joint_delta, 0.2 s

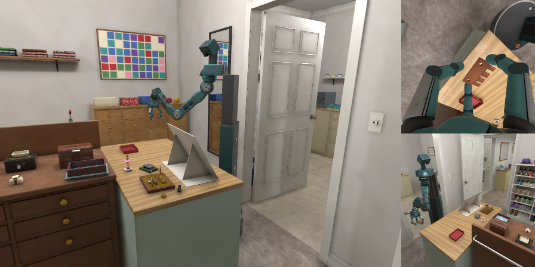R joints -10 41 102 -28 -108 -156, 572 28 201, 1 -3 -100, -85 53 -2, 58, tips 0 -18 153, 41 24 153, -39 23 152. Torso joints 703. Base. Camera -536 1858 545, 33 -92 -23, -94 -34 1

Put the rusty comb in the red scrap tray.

R449513428533586485485t500500500i496497499m506497499 B500500500
